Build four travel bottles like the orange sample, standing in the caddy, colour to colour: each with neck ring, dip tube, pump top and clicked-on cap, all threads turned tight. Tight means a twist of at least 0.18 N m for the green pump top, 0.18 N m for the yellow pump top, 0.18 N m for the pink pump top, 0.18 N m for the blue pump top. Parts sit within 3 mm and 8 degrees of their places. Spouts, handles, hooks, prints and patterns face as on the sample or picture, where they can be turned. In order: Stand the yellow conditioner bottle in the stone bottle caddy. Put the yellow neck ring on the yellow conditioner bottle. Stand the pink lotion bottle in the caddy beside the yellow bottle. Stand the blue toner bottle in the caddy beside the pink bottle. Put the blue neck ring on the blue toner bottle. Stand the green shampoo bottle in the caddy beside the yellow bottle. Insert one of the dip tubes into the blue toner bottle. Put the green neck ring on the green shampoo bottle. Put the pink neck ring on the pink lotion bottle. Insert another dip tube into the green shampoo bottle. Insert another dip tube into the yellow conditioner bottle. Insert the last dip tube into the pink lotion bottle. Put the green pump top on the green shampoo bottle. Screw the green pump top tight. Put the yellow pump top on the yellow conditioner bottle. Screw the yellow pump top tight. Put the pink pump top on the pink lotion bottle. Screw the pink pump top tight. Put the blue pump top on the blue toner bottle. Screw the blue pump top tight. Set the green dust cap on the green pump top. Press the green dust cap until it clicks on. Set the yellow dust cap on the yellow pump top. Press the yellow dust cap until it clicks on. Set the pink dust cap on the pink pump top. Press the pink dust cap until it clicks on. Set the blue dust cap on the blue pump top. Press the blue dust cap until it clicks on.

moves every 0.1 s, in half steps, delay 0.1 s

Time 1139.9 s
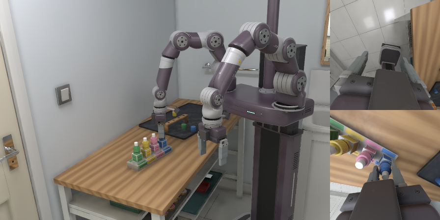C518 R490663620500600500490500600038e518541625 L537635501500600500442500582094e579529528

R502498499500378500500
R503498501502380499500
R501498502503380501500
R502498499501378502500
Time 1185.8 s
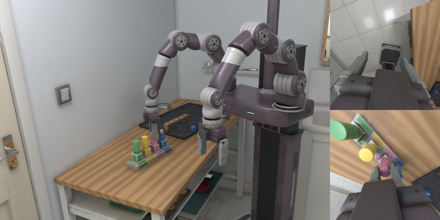C518 R480657608500600500471500596030e516540618 L537635501500600500442500582094e579529528

R503500501500500500509
R500498500500500500500
hold
R503498501
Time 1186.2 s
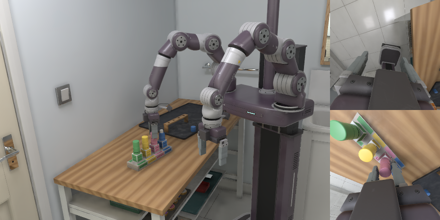C518 R480658608500600500471500596039e515540618 L537635501500600500442500582094e579529528

hold
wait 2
R502484499
R502472499
R503466501
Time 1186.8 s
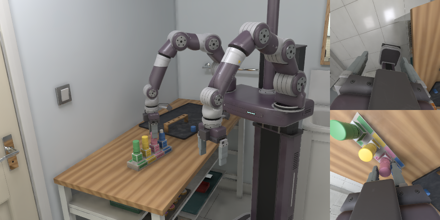C518 R480657608500600500471500596039e516540619 L537635501500600500442500582094e579529528

R503470501
R503480501
hold
R502496499
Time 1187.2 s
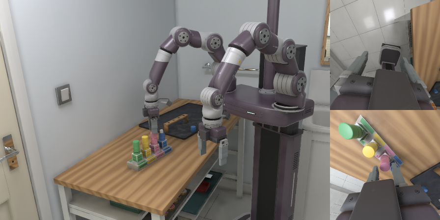C518 R480651608500600500471500596039e518536619 L537635501500600500442500582094e579529528

R502498499500500500475
hold
R503498501
hold
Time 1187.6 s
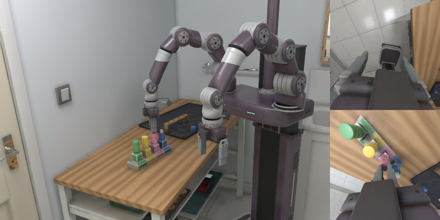C518 R480651608500600500471500596014e518536619 L537635501500600500442500582094e579529528

hold
R502504499
R502510499
R503514501
R503516501
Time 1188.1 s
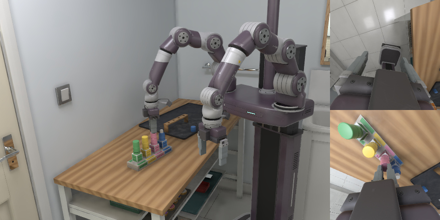C518 R480652608500600500471500596014e518536619 L537635501500600500442500582094e579529528

R503522501
R503526501
R501526502
R503526501
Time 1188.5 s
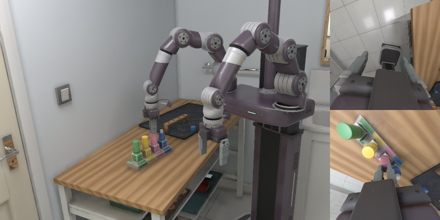C518 R480652608500600500471500596014e517537619 L538635501499600500442500582094e579529528

hold
hold
R503512501
R503496503
R514478517500506500500
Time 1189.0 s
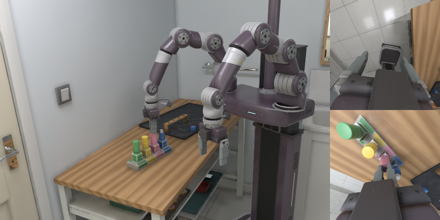C518 R480652608500600500471500596014e518537619 L537635501500600500442500582094e579530528

R528460535500514500500
R551466565499524503500
R567486590498532501535
R575502600500536500500
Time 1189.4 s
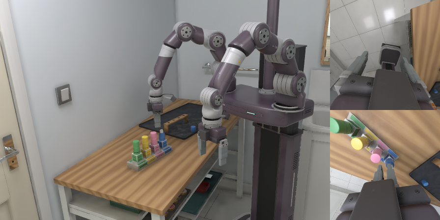C518 R487647617499600500483500599019e523531624 L537635501500600500442500582094e579529528

R573512600502538499500
R572518598502538499500
R572520598502538499500
R575522600502536499500
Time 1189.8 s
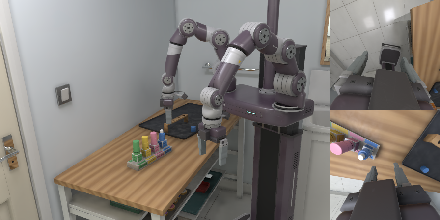C518 R502650638499600499511501599049e528527636 L537635501500600500442500582094e579529528

R575524600501536497500
R575528600501536497500
R574532598502538499500
R574536598502536499500e539534574 Le500498500
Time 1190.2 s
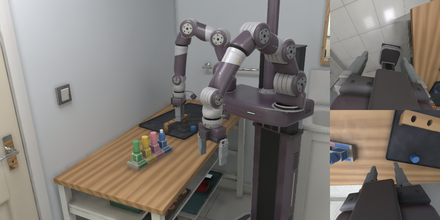C518 R518655658500600499537501593049e532529651 L537635501500600500442500582094e579529528

R571540595502534499500
R566542586502532499500
R555542572502526499500
R541540556502520499500
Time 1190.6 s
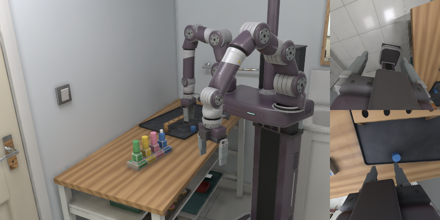C518 R531664676500600499558500581049e539536667 L537635501500600500442500582094e579529528

R530538539503514501500
R518528522501508502500
R509518510
R505508503
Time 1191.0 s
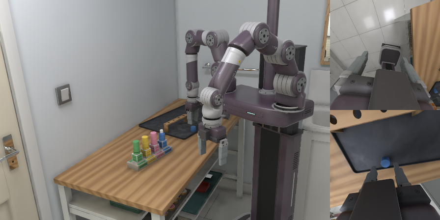C518 R536672683500600500565500576049e541544678 L537635501500600500442500582094e579529528

R503502501500500500500
Re529508459
Re529508459
hold
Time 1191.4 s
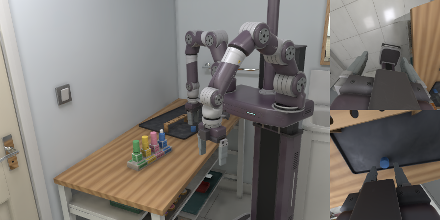C518 R536672684500600500565500576049e541545678 L537635501500600500442500582094e579529528

hold
R500508500 Le494492496
R499520498
R501532497e485532518
R502540499e482538523
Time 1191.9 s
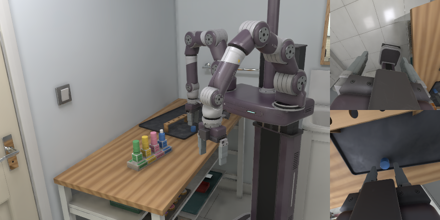C518 R536674683500600500565500576049e540547679 L537635501500600500442500582094e578528527

R501534502e488534514 Le499500498
R502526499
R501514497
R503506497
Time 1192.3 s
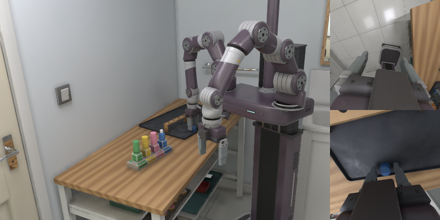C518 R536682683500600500565500576049e537555683 L537635501500600500442500582094e578528527

hold
hold
R503498501501500502477
hold
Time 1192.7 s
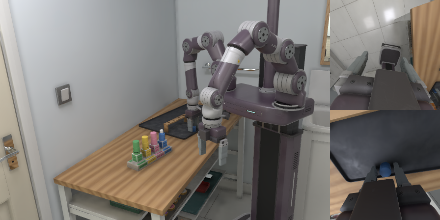C518 R536683683500600500565500576049e537555683 L537635501500600500442500582094e578528527

R502500499
R502500499500500500493
hold
hold
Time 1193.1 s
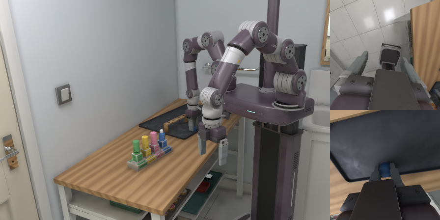C518 R536683683500600500565500576030e537555683 L537635501500600500442500582094e578528527

R502486499500500500504
R499470496
R491452484500494500500
R481442466500488500500
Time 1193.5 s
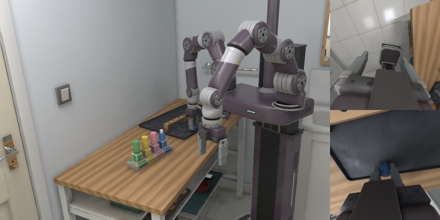C518 R536680683500600500565500576030e538552682 L537635501500600500442500582094e578528527

R465438444500478500500e469440445 Le500502500
R450438426500470500500e454440431 Le500504500
R441442416498466501500e449444422 Le500504500
R439448411497466499500
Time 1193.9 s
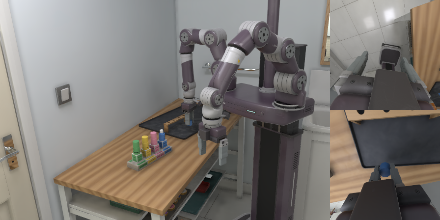C518 R529667673500600501553499585030e532540670 L537635501500600500442500582094e578528527

R438452409498464501500
R438456409498462501500e497464406
R437458409498462501500e509472411
R435458405500462500500e509476417
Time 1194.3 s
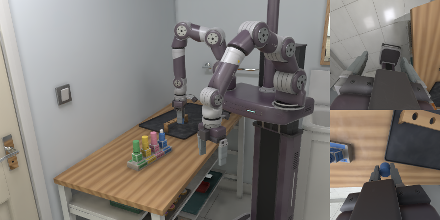C518 R513657652500600500526500597030e526529646 L537635501500600500442500582094e579529528

R435462404500462500500e499484427
R435468405497462499500
R440474412497466499500
R447482423498470501500
